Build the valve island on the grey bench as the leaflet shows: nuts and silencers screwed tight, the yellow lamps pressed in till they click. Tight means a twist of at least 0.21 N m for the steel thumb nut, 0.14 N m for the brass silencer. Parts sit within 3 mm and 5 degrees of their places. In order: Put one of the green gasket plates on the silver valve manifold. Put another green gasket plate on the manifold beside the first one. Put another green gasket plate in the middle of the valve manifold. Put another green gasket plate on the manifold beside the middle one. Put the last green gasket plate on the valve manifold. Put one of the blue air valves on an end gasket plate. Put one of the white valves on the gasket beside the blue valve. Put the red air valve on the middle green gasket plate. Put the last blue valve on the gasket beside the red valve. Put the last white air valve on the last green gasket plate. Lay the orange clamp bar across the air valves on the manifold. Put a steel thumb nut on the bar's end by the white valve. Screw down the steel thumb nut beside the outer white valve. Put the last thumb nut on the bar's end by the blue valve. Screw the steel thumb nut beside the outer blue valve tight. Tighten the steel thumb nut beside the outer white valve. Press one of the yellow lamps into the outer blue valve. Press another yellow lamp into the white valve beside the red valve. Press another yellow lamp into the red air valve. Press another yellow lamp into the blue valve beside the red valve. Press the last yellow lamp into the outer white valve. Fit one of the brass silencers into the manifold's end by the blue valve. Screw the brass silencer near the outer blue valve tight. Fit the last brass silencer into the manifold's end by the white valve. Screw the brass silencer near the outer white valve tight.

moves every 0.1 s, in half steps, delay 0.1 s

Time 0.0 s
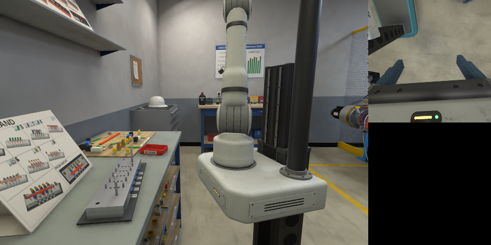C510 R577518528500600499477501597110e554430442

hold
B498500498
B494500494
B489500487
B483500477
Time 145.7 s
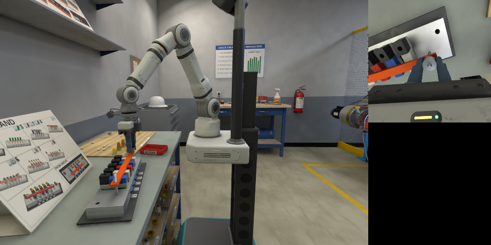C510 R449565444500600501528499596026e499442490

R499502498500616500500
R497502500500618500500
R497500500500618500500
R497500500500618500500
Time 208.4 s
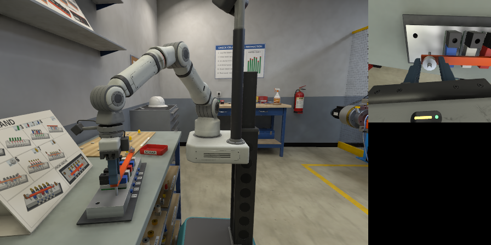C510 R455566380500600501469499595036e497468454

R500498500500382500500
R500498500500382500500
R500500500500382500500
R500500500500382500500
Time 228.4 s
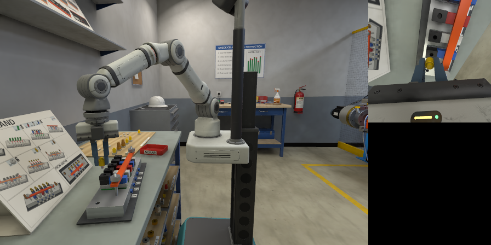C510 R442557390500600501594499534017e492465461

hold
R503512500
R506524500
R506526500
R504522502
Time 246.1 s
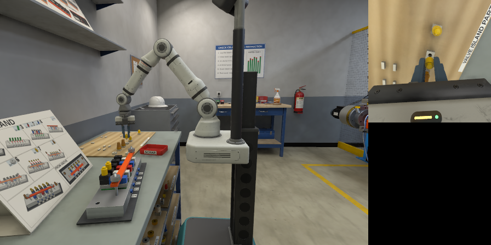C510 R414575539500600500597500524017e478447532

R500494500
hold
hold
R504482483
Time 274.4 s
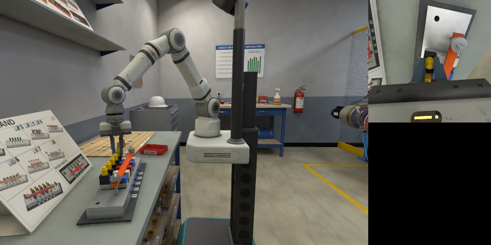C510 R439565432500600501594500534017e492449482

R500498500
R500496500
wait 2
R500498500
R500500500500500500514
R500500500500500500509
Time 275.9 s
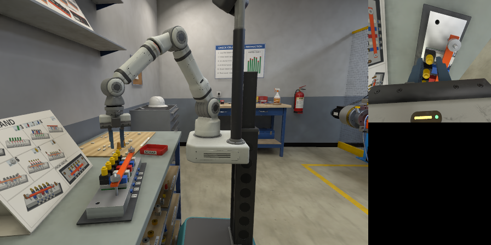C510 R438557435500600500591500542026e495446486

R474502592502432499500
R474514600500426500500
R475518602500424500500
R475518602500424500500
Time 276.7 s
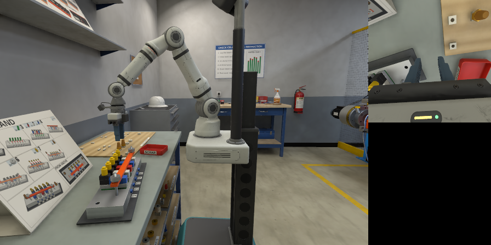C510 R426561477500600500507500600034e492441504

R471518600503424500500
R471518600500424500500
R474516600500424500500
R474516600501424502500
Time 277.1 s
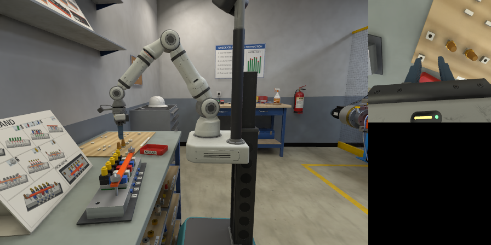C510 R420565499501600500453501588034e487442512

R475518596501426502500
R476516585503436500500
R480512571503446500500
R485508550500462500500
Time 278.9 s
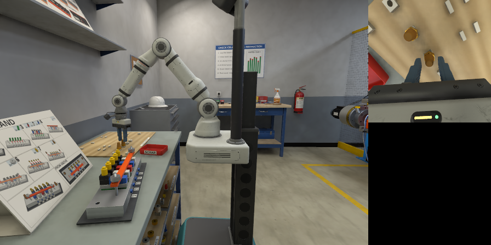C510 R413577524501600500416500555034e476449524

R500520500
R501508502
hold
R500500500
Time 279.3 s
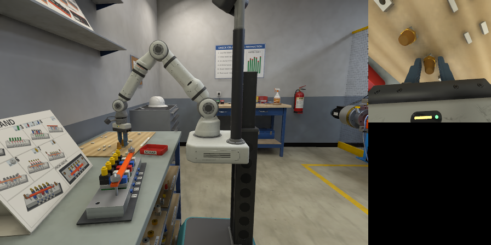C510 R413582524501600500417500555034e473451524

R500500500500500500477
hold
hold
hold
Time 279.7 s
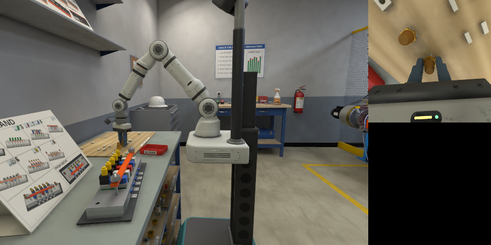C510 R413583524501600500417500555026e473451524

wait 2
R500498500
R500490500
R500480500
R502470499
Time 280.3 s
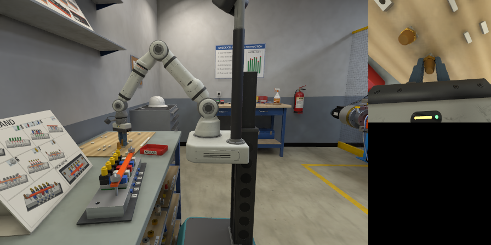C510 R413582524501600500417500555023e473451524

R502462499
R500464500
R500470500
R500482500
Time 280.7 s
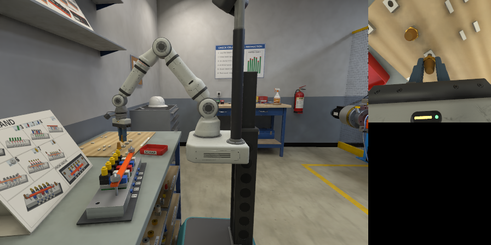C510 R413575524501600500417500555023e477448524

hold
hold
hold
R502482485500492500500
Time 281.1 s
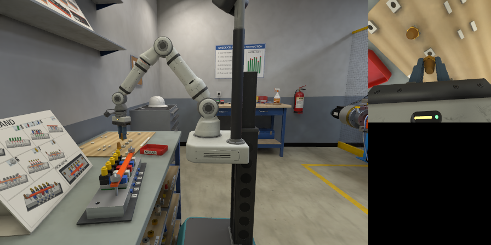C510 R413573524501600500417500555023e479447524

R507466465500480500500
R514464434500466500500
R519474409500452500500
R519482398500444500500
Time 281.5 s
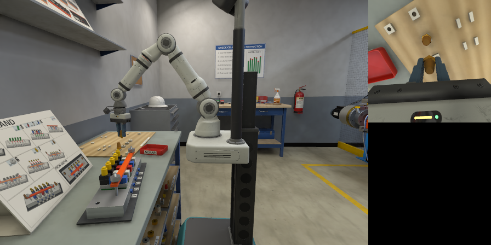C510 R415567514500600501408500539023e483444521

R521486397500444500500
R521486397499444498500
R521486397499444498500
R520488395497444500500
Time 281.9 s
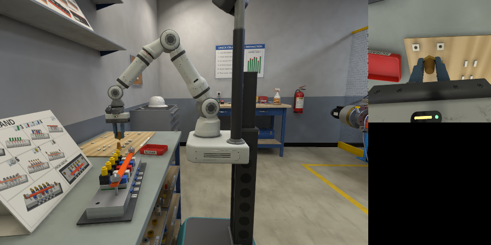C510 R419564494501600501400501502023e487442511

R520488395498444501500
R520486395500444500500
R521486397499444498500
R521488397499444498500
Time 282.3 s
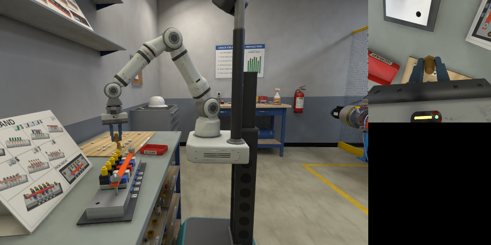C510 R424561468500600501410501456023e489443502

R521486397497444500500
R520486395498444501500
R520486395500444500500
R520486395499444498500
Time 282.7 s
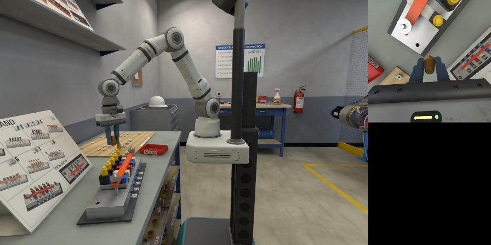C510 R428558448500600501432501426023e491445492

R520488395499444498500
R518486396497444500500
R520486395498444501500
R521486397500446500500
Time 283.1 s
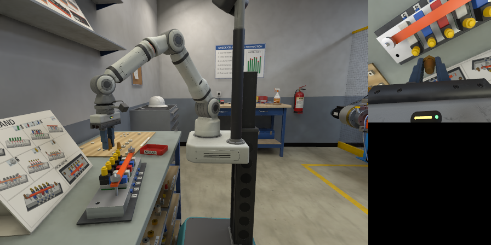C510 R433555423500600501474501404023e491450481

R521488397500446500500
R520488395497444500500
R520488395497444500500
R520490395499444498500
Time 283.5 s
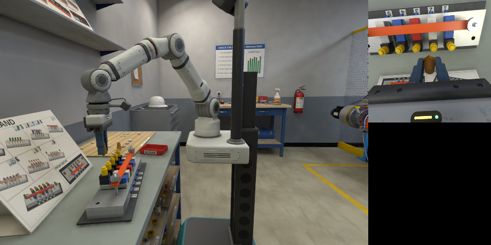C510 R438552400500600501515501401023e492457470

R520498395500444500500
R518518399498446501500
R517540408497452500500
R513562430499464498500
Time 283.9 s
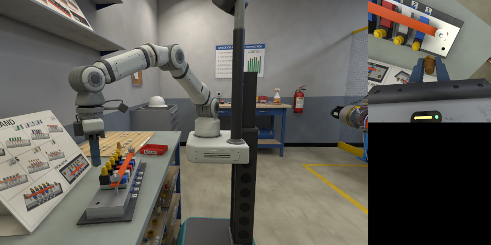C510 R443554378500600501554501416023e491470456

R507574457500476500500
R504564480498488501500
R502544493
R500520500
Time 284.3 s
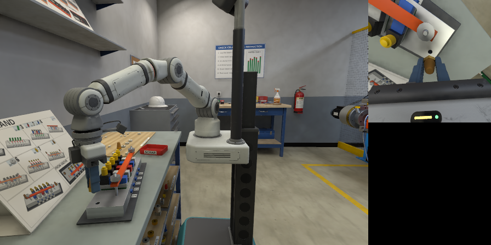C510 R444568370500600501566501425023e490484447

hold
R498500501500500500500
hold
hold
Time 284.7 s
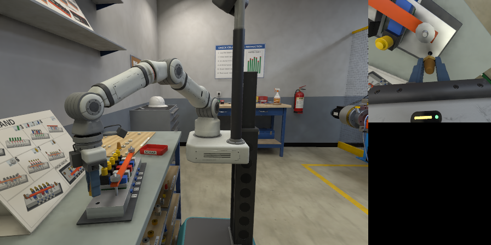C510 R444570370500600501566500425023e490485447

R503508500
R505518503
R505524503
R504520502
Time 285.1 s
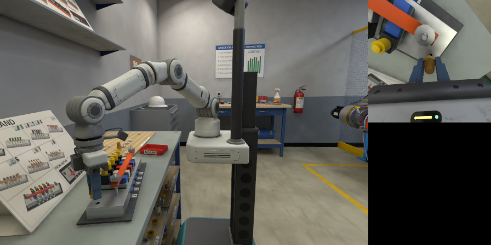C510 R445573370500600501566501425023e490485447

R503516500
R500512500
R500508500
hold
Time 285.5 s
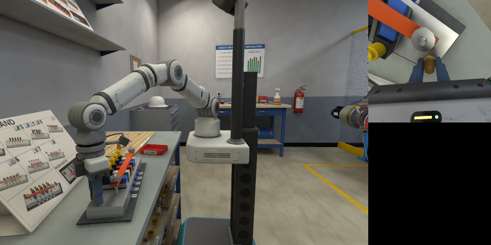C510 R445576370500600501566501425023e490486446

hold
R497502500500548500500
R498502501500598500500
R498502501500616500500
R498502501500618500500
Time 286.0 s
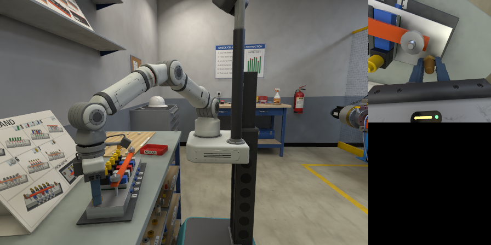C510 R445576370500600501536501407023e490486446

R498502501500618500500
R498502501500618500500
R498502501500616500500
R498502501500616500500
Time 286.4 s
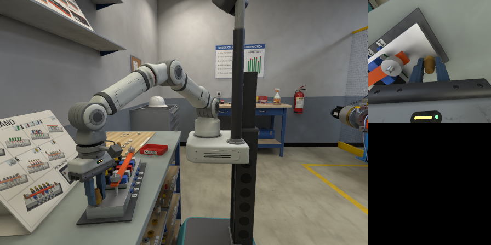C510 R445576370500600500452500412023e490486446

R500502500500618500500
R500502500500618500500
R500502500500618500500
R500502500500618500500
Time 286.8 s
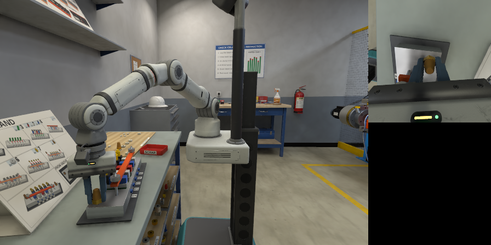C510 R445576370500600501402500481023e490486446

R500502500500616500500
R500502500500616500500
R500502500500618500500
R500502500500618500500
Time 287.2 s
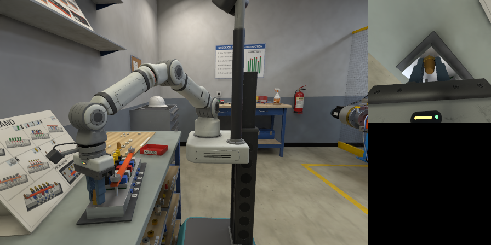C510 R446576370500600501422499563023e490486446

R500502500500618500500
R499502498500618500500
R499502498500616500500
R499502498500616500500
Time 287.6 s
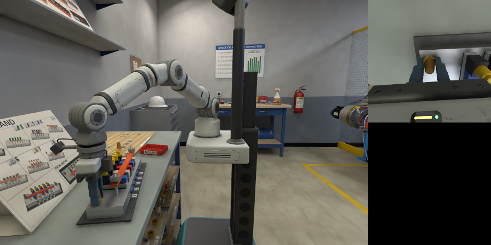C510 R446576370500600501499499600023e490486446

R499502498500618500500
R499502498500618500500
R499502498500618500500
R499502498500618500500
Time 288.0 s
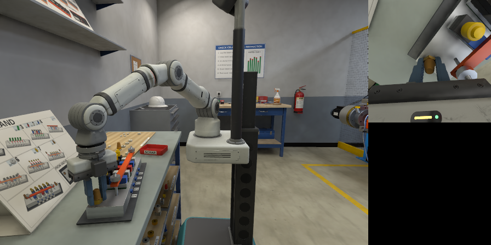C510 R446576370500600501576500565023e490486446

R499502498500616500500
R499502498500608500500
R499502498500570500500
hold
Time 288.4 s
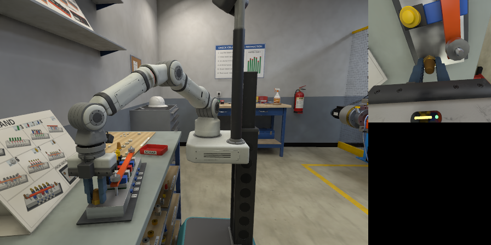C510 R446576370500600501599500486023e490487446

hold
hold
R499502498500500500515
R499502498500500500511
hold
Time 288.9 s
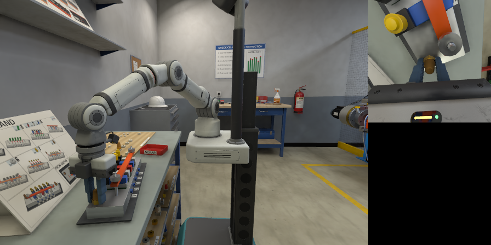C510 R445576370500600501597500475023e490487446

hold
hold
hold
R500498500500474500500
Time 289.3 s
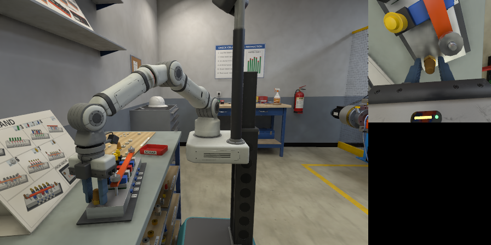C510 R445577370500600501597500475034e490487446

R501498502500428500500
R501498502500394500500
R500498500500384500500
R500496500500382500500
